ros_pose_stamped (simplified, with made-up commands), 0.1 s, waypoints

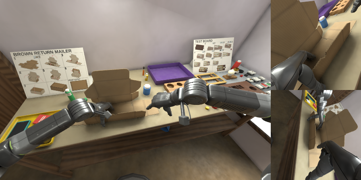R 380 -215 104, 16 -16 -97, 56 83 -5, 71, tips 15 -12 123, 16 106 124, 6 43 75, -10 40 66, -21 39 60. L 463 49 18, -3 -7 -100, -88 48 0, 96, tips 16 8 123, 21 -104 125, 4 -106 126, -13 -107 122, -28 -105 102. Base. Camera 109 -20 541, 71 -18 -68, -23 -97 2
right_pose: {position: {x: 0.3799, y: -0.2145, z: 0.1042}, orientation: {x: 0.289, y: 0.951, z: -0.056, w: 0.099}}
right_gripper: {position: 0.0714}
right_thumb: {thumb_x: 0.0150, thumb_y: -0.0119, thumb_z: 0.1231}
right_index: {index_x: 0.0158, index_y: 0.1058, index_z: 0.1237}
right_middle: {middle_x: 0.0062, middle_y: 0.0431, middle_z: 0.0748}
right_ring: {ring_x: -0.0100, ring_y: 0.0399, ring_z: 0.0659}
right_little: {little_x: -0.0210, little_y: 0.0385, little_z: 0.0595}
left_pose: {position: {x: 0.4628, y: 0.0494, z: 0.0181}, orientation: {x: 0.511, y: -0.859, z: 0.021, w: 0.032}}
left_gripper: {position: 0.0960}
left_thumb: {thumb_x: 0.0157, thumb_y: 0.0080, thumb_z: 0.1228}
left_index: {index_x: 0.0212, index_y: -0.1042, index_z: 0.1247}
left_middle: {middle_x: 0.0040, middle_y: -0.1060, middle_z: 0.1256}
left_ring: {ring_x: -0.0125, ring_y: -0.1067, ring_z: 0.1216}
left_little: {little_x: -0.0282, little_y: -0.1047, little_z: 0.1020}
base: {forward: 0.0000, left: 0.0000, turn_left: 0.000}

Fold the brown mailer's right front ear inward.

right_pose: {position: {x: 0.3820, y: -0.2153, z: 0.1028}, orientation: {x: 0.288, y: 0.951, z: -0.055, w: 0.099}}
right_gripper: {position: 0.0718}
right_thumb: {thumb_x: 0.0151, thumb_y: -0.0116, thumb_z: 0.1232}
right_index: {index_x: 0.0157, index_y: 0.1058, index_z: 0.1239}
right_middle: {middle_x: 0.0062, middle_y: 0.0431, middle_z: 0.0747}
right_ring: {ring_x: -0.0106, ring_y: 0.0400, ring_z: 0.0668}
right_little: {little_x: -0.0206, little_y: 0.0385, little_z: 0.0594}
left_pose: {position: {x: 0.4604, y: 0.0519, z: -0.0004}, orientation: {x: 0.513, y: -0.857, z: -0.009, w: 0.054}}
left_thumb: {thumb_x: 0.0138, thumb_y: 0.0076, thumb_z: 0.1227}
left_index: {index_x: 0.0214, index_y: -0.1060, index_z: 0.1238}
left_middle: {middle_x: 0.0031, middle_y: -0.1165, middle_z: 0.1250}
left_ring: {ring_x: -0.0126, ring_y: -0.1071, ring_z: 0.1215}
left_little: {little_x: -0.0281, little_y: -0.1043, little_z: 0.1024}
base: {forward: 0.0001, left: 0.0001, turn_left: 0.001}
